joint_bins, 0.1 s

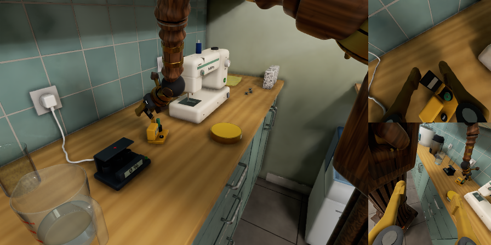R joints 129 43 33 116 13 -53 60, 347 -87 310, -36 85 -38, 92 40 3, 100. L joints 113 36 2 88 23 35 150, 568 541 97, 61 48 -63, 58 -81 -5, 42. Torso joints 565. Camera -139 477 416, 87 -10 -48, -12 -99 -1

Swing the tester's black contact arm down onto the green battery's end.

128 128 128 128 128 128 128 255 132 128 127 132 127 129 127 100 128
